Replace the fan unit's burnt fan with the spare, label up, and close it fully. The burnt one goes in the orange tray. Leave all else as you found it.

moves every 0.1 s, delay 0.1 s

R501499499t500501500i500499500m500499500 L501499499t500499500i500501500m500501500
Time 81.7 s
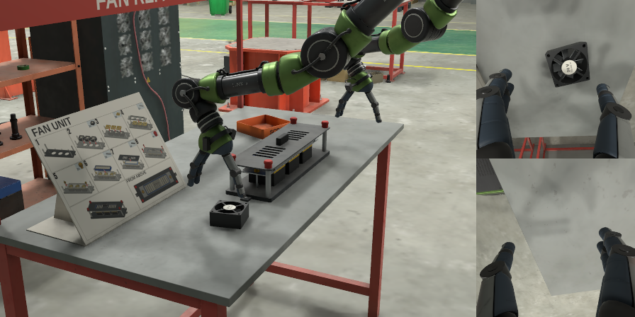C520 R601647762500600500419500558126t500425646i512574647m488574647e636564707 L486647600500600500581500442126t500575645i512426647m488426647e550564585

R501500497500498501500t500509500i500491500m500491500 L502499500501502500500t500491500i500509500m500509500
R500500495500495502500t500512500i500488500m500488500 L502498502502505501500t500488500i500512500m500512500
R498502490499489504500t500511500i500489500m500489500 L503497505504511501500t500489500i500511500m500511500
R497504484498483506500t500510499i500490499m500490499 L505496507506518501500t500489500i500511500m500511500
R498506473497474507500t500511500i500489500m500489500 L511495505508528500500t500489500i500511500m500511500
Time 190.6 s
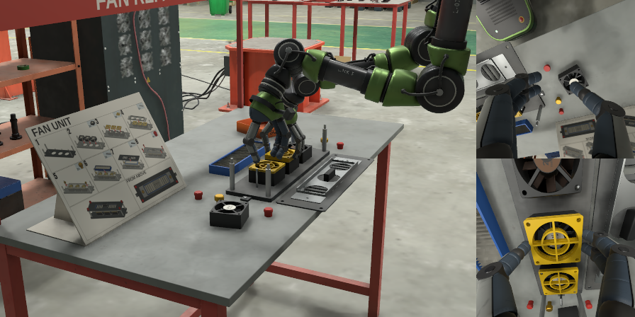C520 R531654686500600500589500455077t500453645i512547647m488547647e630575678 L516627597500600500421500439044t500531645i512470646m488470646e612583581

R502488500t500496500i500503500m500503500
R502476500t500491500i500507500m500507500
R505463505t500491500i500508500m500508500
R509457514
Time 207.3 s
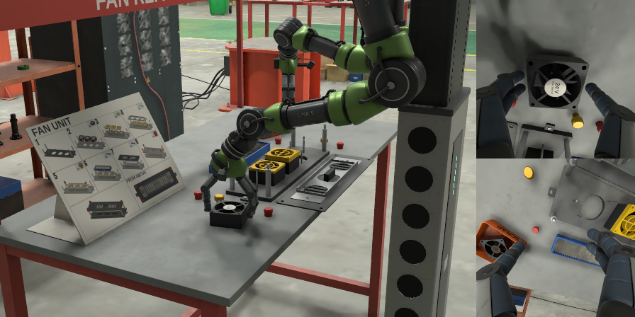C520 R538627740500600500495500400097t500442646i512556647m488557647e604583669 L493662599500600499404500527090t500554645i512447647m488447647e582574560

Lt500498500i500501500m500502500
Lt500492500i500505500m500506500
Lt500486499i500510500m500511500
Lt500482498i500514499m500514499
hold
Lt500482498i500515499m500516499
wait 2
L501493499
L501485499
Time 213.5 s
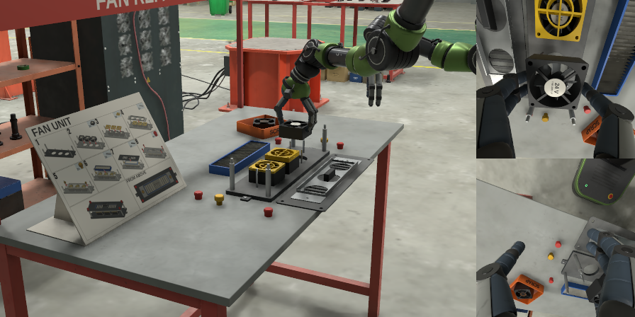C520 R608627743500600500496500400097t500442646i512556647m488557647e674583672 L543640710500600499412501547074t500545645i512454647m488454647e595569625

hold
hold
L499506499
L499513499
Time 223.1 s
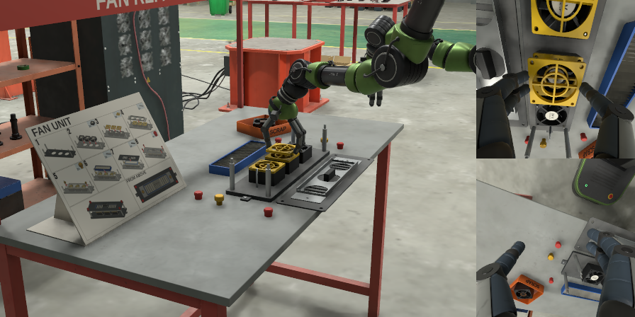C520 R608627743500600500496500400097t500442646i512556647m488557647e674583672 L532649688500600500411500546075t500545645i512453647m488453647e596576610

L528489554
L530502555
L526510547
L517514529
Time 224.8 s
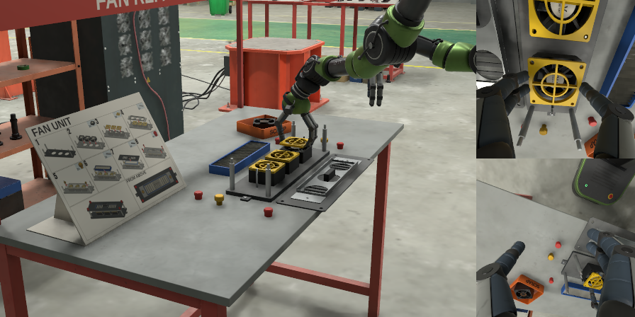C520 R608627743500600500496500400097t500442646i512556647m488557647e674583672 L543653710500600500411500546075t500545645i512453647m488453647e593566629

L500507499
hold
hold
hold
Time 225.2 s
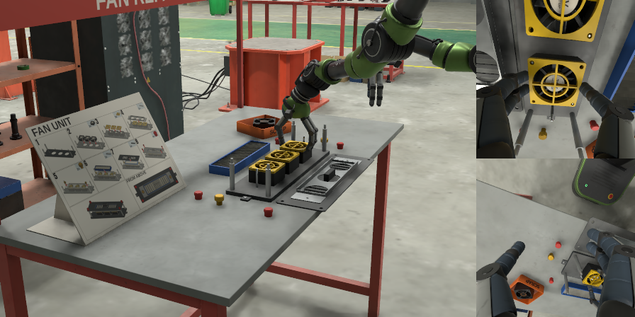C520 R608627743500600500496500400097t500442646i512556647m488557647e674583672 L543655710500600500411500546075t500545645i512453647m488453647e593565630

Lt500491500i500507500m500508500
L501499498t500497500i500503500m500503500
Lt500501500i500499500m500499500
L500498498t500502500i500498500m500498500
L500491499t500503500i500496500m500496500
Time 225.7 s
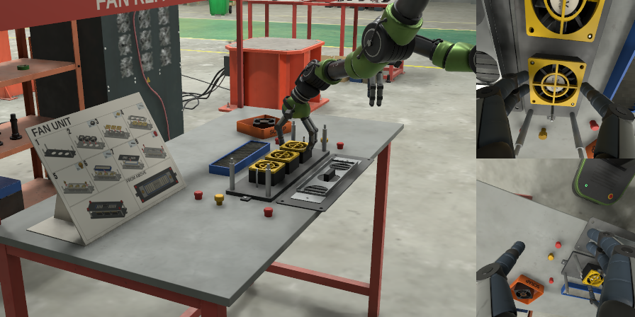C520 R608627743500600500496500400097t500442646i512556647m488557647e674583672 L543655710500600500411500546078t500547645i512452647m488452647e593565630

L500484499t500504500i500496500m500495500
L501480499t500510500i500492500m500492500
L501481498t500508500i500494500m500495500
L501487498i500496500
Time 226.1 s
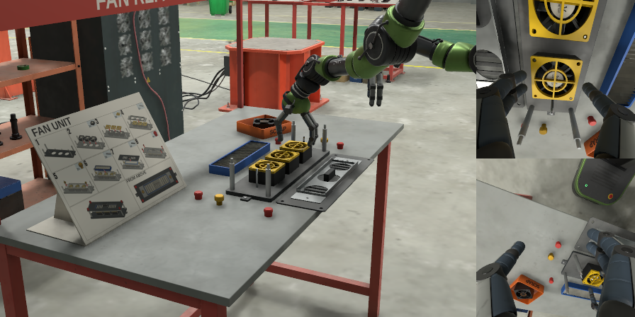C520 R608627743500600500496500400097t500442646i512556647m488557647e674583672 L543651710500600500411500546090t500554645i512446647m488446647e594566628

Lm500499500
hold
hold
hold
hold
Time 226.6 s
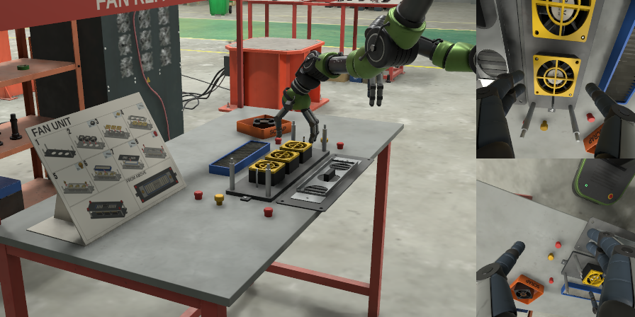C520 R608627743500600500496500400097t500442646i512556647m488557647e674583672 L543649710500600500411500546095t500557645i512444647m488444647e594567627

L504495492t500504500i500496500m500496500
L509492483
L518493465m500496500
L527496449500499501500
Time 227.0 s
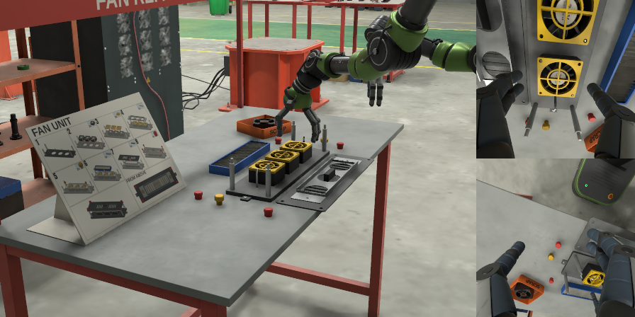C520 R608627743500600500496500400097t500442646i512556647m488557647e674583672 L544647707500600500411500546102t500560645i512441647m488441647e595569624

L534499436t500501500
L537500429
L537502428
L535507432
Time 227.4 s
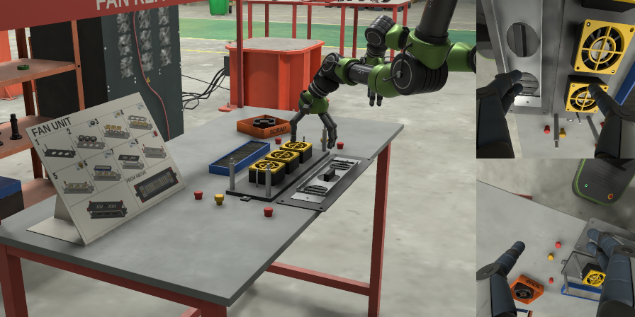C520 R608627743500600500496500400097t500442646i512556647m488557647e675583672 L555647687499600501411499545103t500561645i512441647m488440647e606579604

L527518446
L519528463
L510528481
L505523491
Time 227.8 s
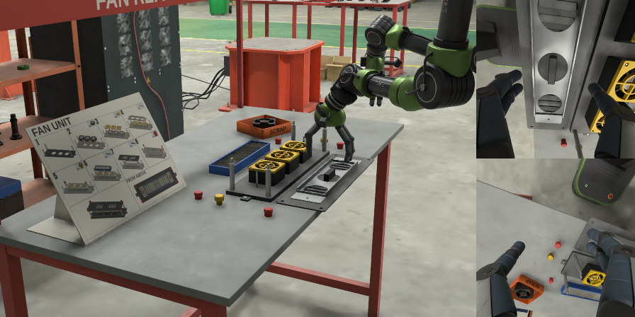C520 R608627743500600500496500400097t500442646i512556647m488557647e674583672 L564653670499600500411499545104t500561645i512441647m488440647e614583585

L502514497
L501508499
hold
hold
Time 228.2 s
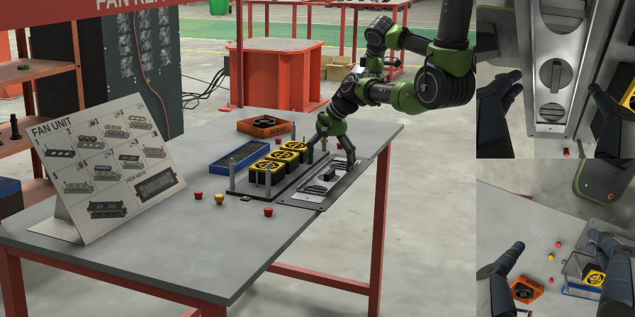C520 R608627743500600500496500400097t500442646i512556647m488557647e674583672 L565658669500600500411500545104t500561645i512441647m488440647e615583584

hold
hold
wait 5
L500509499
L500517499
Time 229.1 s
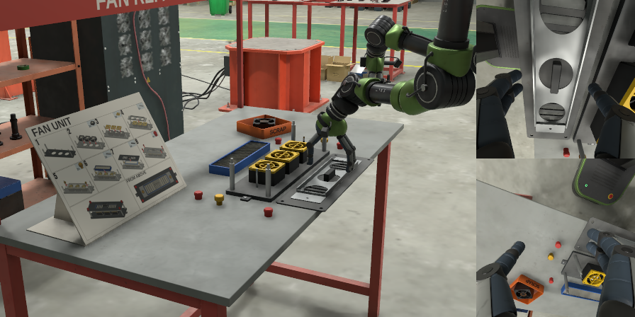C520 R608627743500600500496500400097t500442646i512556647m488557647e674583672 L565658669500600500411500545104t500561645i512441647m488440647e615583584

L500522499
L501519499
L501513499
hold
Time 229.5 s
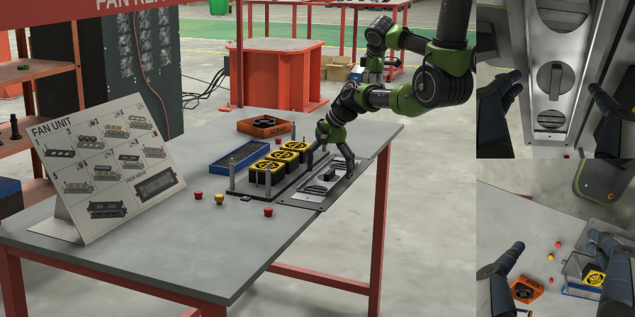C520 R608627743500600500496500400097t500442646i512556647m488557647e674583672 L564664669500600500411500545104t500561645i512441647m488440647e614583586

hold
hold
hold
Lt500491500i500508500m500508500
Lt500488500i500511500m500511500
